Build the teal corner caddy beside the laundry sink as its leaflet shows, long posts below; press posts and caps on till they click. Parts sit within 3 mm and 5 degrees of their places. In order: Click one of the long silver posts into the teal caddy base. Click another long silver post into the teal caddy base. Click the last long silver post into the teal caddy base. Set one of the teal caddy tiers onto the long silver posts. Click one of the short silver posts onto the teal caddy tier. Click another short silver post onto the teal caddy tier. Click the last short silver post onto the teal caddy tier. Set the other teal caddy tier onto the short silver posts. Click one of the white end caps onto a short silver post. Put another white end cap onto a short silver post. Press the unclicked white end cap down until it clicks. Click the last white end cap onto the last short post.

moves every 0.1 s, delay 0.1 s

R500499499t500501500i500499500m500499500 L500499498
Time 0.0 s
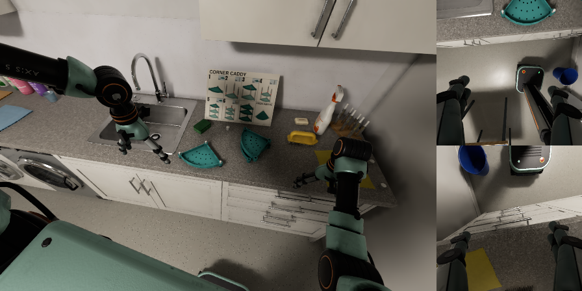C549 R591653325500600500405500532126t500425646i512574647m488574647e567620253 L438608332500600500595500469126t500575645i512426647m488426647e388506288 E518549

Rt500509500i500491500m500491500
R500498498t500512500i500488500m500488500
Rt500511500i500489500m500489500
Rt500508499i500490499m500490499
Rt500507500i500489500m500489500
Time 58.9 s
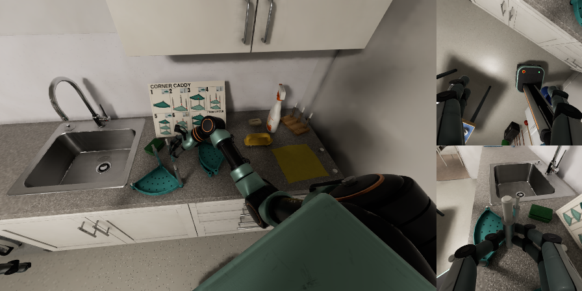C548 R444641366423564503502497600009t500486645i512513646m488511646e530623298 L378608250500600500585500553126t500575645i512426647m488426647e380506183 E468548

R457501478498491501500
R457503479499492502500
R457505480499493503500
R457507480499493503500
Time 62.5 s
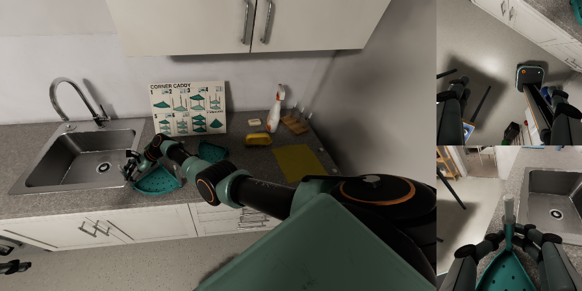C548 R399659348423560478471498596009t500486645i512513645m488510645e496601306 L378608250500600500585500553126t500575645i512426647m488426647e379506184 E468548

hold
hold
hold
hold
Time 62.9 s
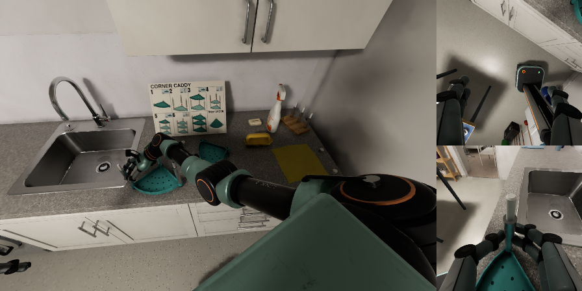C548 R399658347423560478471498596009t500486645i512514646m488510646e497601305 L378608250500600500585500553126t500575645i512426647m488426647e380506183 E468548

hold
hold
R502500500t500517492i500486494m500487494
R501499500t500504499i500497499m500497499
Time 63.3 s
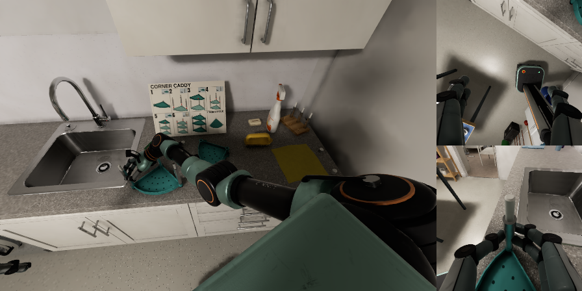C548 R399658348423560478471498596009t500486645i512514646m488510646e497601305 L378608250500600500585500553126t500575645i512426647m488426647e379506184 E468548

Rt500499500i500501500m500501500
R502499499t500498500i500503500m500502500
Rt500497500i500503500m500504500
Rt500495500i500505500m500508500
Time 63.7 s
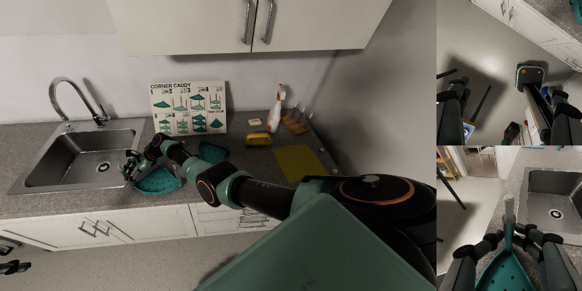C548 R399658347424561478471498596014t500483645i512516646m488512646e497602304 L378608250500600500585500553126t500575645i512426647m488426647e380506183 E468548

Rt500493500i500506500m500510500
Rt500495500m500508501
hold
hold
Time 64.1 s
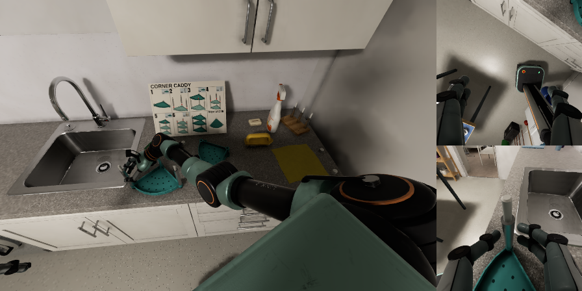C548 R399658347424561478471498596027t500477645i512522646m488521646e497602304 L378608250500600500585500553126t500575645i512426647m488426647e380506183 E468548

R503499498
hold
hold
R502498499
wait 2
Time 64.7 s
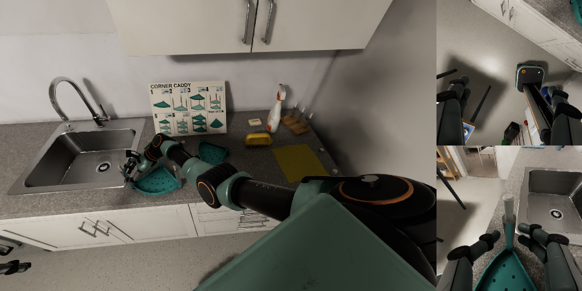C548 R399659347424561478471498596028t500477645i512522646m488522647e498602304 L378608250500600500585500553126t500575645i512426647m488426647e380506183 E468548

R511491502t500504500i500496500m500495500
R521483505
R530477507504497498500t500504500i500496500
R535472508508494496500i500499500
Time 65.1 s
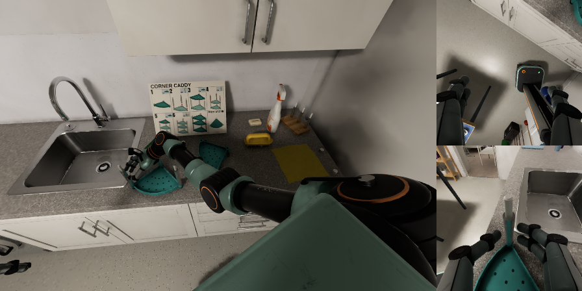C548 R404655348424561478471498596023t500479645i512520646m488519647e501607301 L378608250500600500585500553126t500575645i512426647m488426647e380506183 E468548

R539471509510492494500t500509497i500494498m500493497
R542472511512491493500t500502499i500498499m500497499
R545477515513490493500t500507498i500494499m500494498
R547483518513490493500t500498501i500501501m500501501
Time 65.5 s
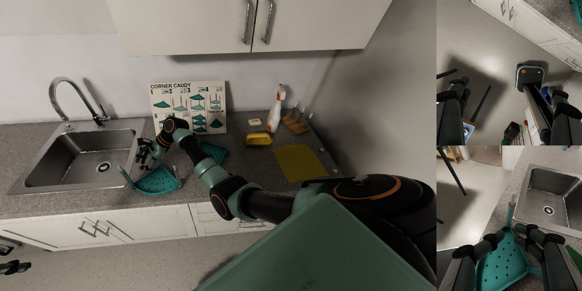C548 R420644353431570481461486591012t500485644i512516645m488514645e507612300 L378608250500600500585500553126t500575645i512426647m488426647e380506183 E468548

R546492521512489493500t500503500i500498500m500498500
R547500523512489494500t500496502i500503501m500504501
R546507523512489494500i500502501m500504501
R547511522512490494500
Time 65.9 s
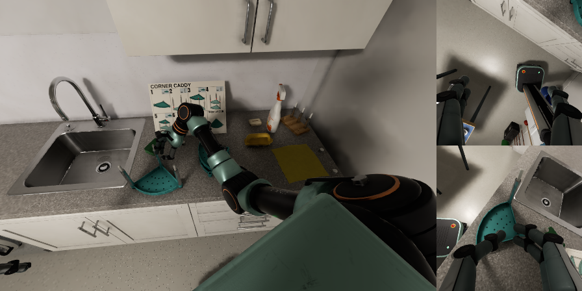C548 R440640361441580485445474580011t500486644i512515646m488513645e516614305 L378608250500600500585500553126t500575645i512426647m488426647e380506183 E468548

R547513520511491494500
R547514518510491494500
R547514517510492494500
R548515515509492493500
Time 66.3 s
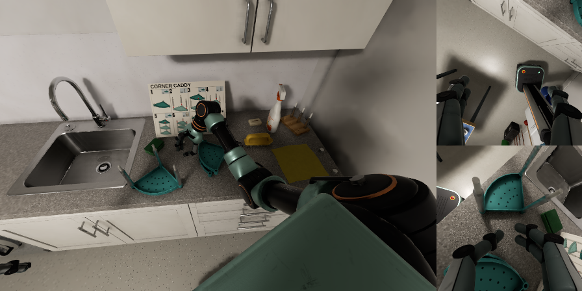C548 R460646371451586491432468566017t500483645i512517647m488517646e527615309 L378608250500600500585500553126t500575645i512426647m488426647e380506183 E468548

R547514513509493493500
R548514512509493493500
R548515511509493493500
R548516511509493493500
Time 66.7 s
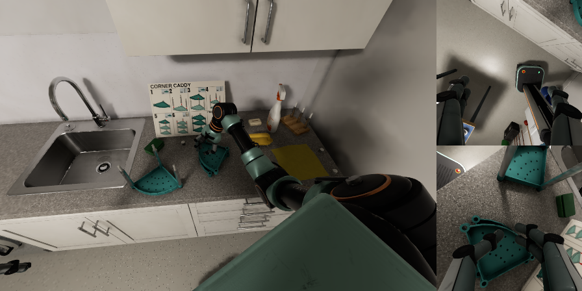C548 R481653377460592499422467553017t500483645i512517647m488517646e541617309 L378608250500600500585500553126t500575645i512426647m488426647e379506183 E468548

R542517509510493493500
R536518507509493493500
R523519503507495495500
R510517501504497497500
